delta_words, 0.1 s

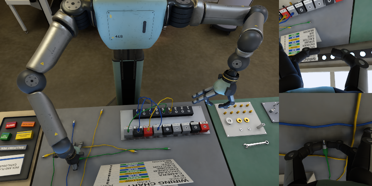R -303 1045 237, -1 100 5, -15 -6 99, 6, tips 0 -15 127, 23 92 138, 0 9 130, -23 92 138. L 390 678 398, -9 94 -34, 97 0 -25, 25, tips 0 22 129, 23 -102 129, 0 -20 130, -23 -103 129. Base. Camera 1049, 4 83 56, 100 -5 0

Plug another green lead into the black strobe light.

R left 5 up 15 near 1 tipaway 0 close 6t500515492i500497502m500475481r500494504 L right 0 close 1t500500500i500499500m500500500r500500500 B500500500
